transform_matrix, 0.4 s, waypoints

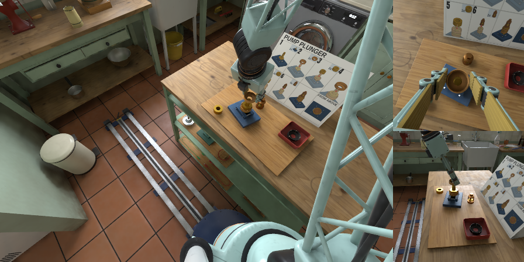R 633 202 985, 41 -16 -90, -36 -93 0, 57. Camera 41 235 1578, 46 19 -87, 38 -93 0
matrix: 0.837 -0.361 0.412 0.633 -0.322 -0.933 -0.162 0.202 0.443 0.003 -0.897 0.985; gripper: 0.057

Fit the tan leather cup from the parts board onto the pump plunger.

matrix: 0.836 -0.360 0.413 0.633 -0.322 -0.933 -0.162 0.202 0.444 0.002 -0.896 0.961; gripper: 0.045
